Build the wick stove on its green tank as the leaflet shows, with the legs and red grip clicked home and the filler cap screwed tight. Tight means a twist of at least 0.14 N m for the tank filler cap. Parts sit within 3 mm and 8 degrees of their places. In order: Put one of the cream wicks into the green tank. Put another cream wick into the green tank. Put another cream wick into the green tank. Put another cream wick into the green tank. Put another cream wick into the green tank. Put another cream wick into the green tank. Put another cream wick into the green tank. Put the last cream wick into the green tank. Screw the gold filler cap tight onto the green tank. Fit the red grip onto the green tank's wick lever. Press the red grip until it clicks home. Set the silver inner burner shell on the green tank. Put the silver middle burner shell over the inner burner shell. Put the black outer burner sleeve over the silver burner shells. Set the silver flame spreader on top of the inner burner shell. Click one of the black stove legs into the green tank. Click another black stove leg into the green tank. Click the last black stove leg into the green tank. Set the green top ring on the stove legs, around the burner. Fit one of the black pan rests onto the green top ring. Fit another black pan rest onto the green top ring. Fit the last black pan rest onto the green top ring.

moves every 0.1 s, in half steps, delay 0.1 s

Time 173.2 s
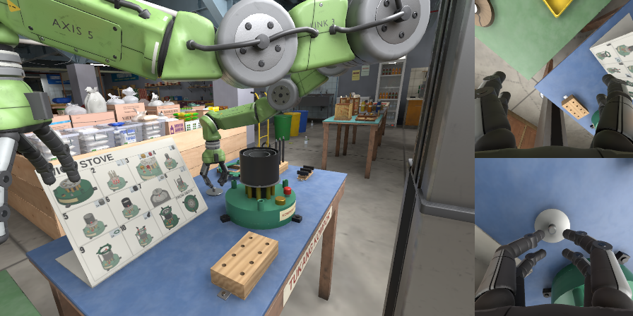C516 R472591476500600500594500535028t518478647i518522647m482522646r482478646e537503443 L431530316500600500480500598126t518583641i518418642m482418642r482583642e504485330

R500526500
R504516498
hold
hold
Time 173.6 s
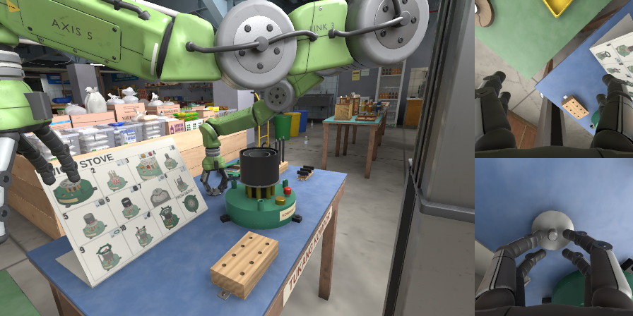C516 R472597476501600500594499535028t518478647i518522647m482522646r482478646e535503444 L430530316500600500480500598126t518583641i518418642m482418642r482583642e504486330

Rt500504500i500497500m500498500r500503500
Rt500506500i500495500m500495500r500505500
Rt500506500i500495500
Rt500506500i500495500m500495500r500505500
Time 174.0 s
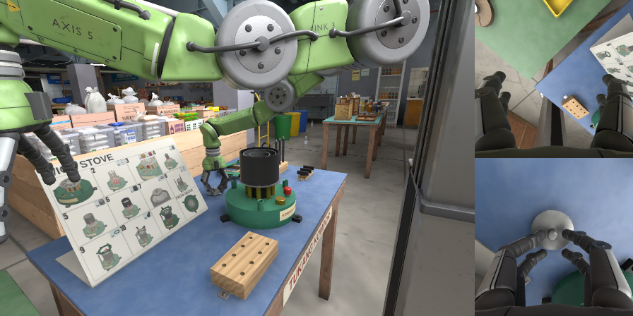C516 R472597476500600500594500535022t518482647i518520647m482520647r482481647e535504444 L431530316500600500480500598126t518583641i518418642m482418642r482583642e504486330

Rt500501500i500495500m500495500r500505500
Ri500495500m500495500r500505500
Ri500499500m500495500r500505500
Ri500501500m500495500r500505500
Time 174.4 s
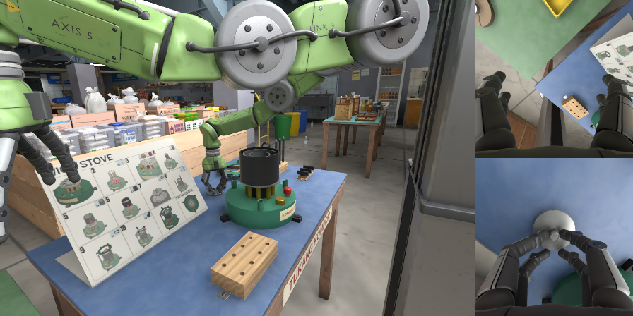C516 R472597476500600500594500535014t518485647i518515647m482514647r482486647e535504444 L431530316500600500480500598126t518583641i518418642m482418642r482583642e504486330

Rm500495500r500505500
Rm500495500r500505500
Rm500495500r500505500
Rt500505498i500494498m500496498r500504498
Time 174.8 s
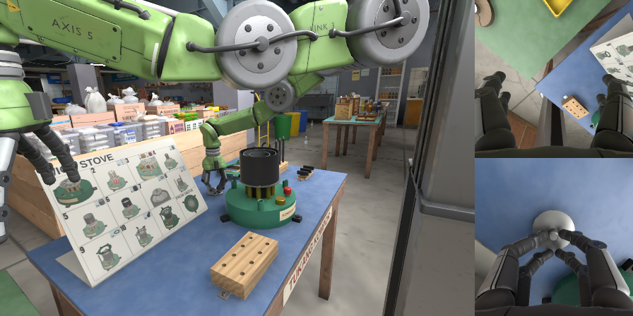C516 R472597476500600500594500535016t518484647i518516647m482508647r482492647e535504444 L431530316500600500480500598126t518583641i518418642m482418642r482583642e504486330

Rt500509497i500488496m500491495r500509495
Rt500513495i500482493m500485492r500515492
R503494501m500485492r500515492
R503470501i500483493
R502440499
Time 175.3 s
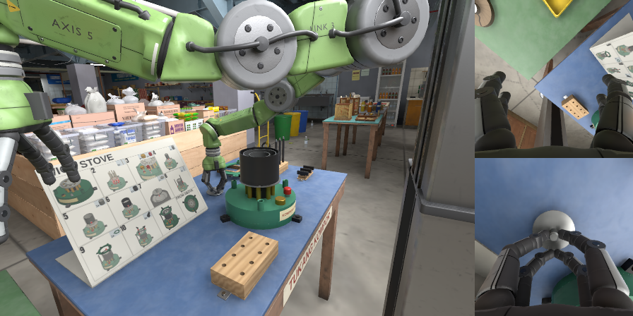C516 R472597476500600500594500535011t518487646i518513646m482506646r482495646e535504444 L431530316500600500480500598126t518583641i518418642m482418642r482583642e504486330

R505406497
R511382492
R519370485
R526370477
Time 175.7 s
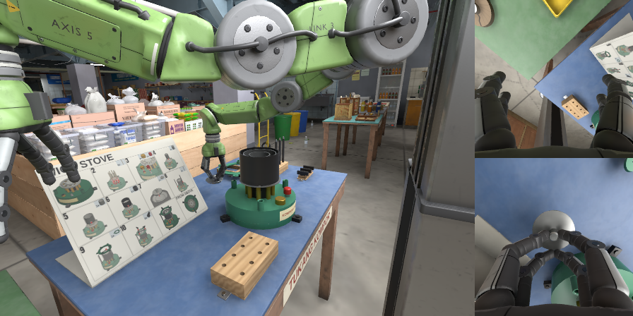C516 R473580475499600501594500535010t518487646i518513646m482506645r482495645e541504441 L431530316500600500480500598126t518583641i518418642m482418642r482583642e504486330

R538376468
R547384461
R560396447
R572408436
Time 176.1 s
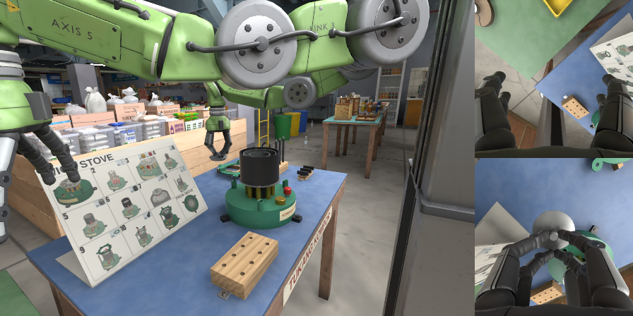C516 R481551468499600501594501535010t518487646i518513646m482506645r482495645e553500434 L431530316500600500480500598126t518583641i518418642m482418642r482583642e504486330

R584426428
R590440422
R594454418
R596466417
